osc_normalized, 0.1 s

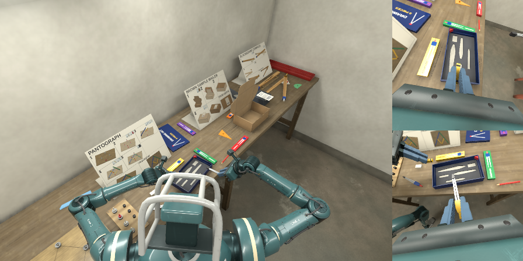R 460 -210 157, 42 51 -75, 78 -62 1, 14. L 511 25 109, 51 -54 -68, -72 -69 1, 9. Base. Camera -268 -4 1112, 74 -8 -67, -11 -99 0

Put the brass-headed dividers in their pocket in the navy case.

[0.000, 0.000, 0.000, 0.000, 0.000, 0.000, 0.83, 0.015, -0.091, -0.069, 0.001, 0.002, 0.034, 0.89, 0.000, 0.000, 0.000]
